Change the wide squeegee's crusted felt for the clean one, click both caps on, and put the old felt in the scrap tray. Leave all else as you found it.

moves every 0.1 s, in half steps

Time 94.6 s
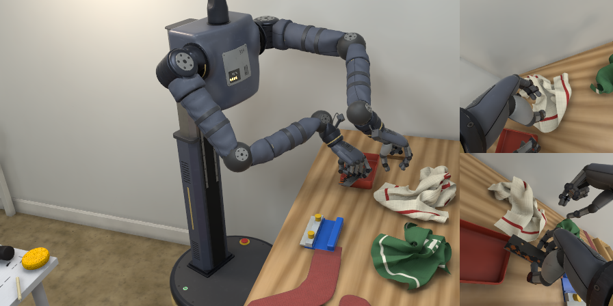C528 R587736630506600496579493439021t516522607i517570608m506545563r490543556l478542551e494699612 L612714607507600501401507492031t515476625i524431625m506430626r490460566l479460559e591640685

B500500569
B500500562
B500500553
L498500499 B500500542
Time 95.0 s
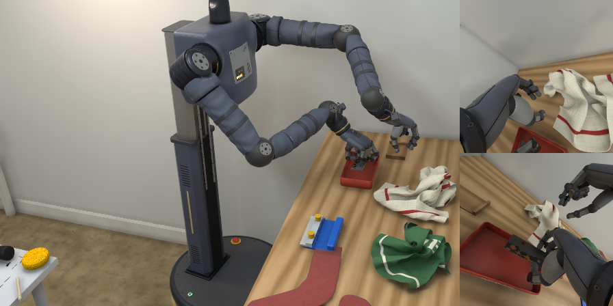C528 R598736654507600497590493456021t516522607i517570608m506545563r490543556l478542551e510699618 L628713637506600502404507472031t515476625i524431625m506430626r490460566l479460559e592640707

L498500496 B500500531
R498498496 B500500519
L498500496500502500500 B500500508
R498500496 L498500496
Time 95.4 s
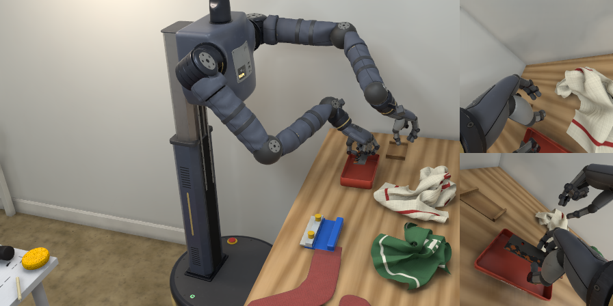C528 R601736665507600497593493464021t516522607i517570608m506545563r490543556l478542551e515699620 L632713649506600502407506465031t515476625i524431625m506430626r490460566l479460559e591640715

hold
hold
hold
R500504500
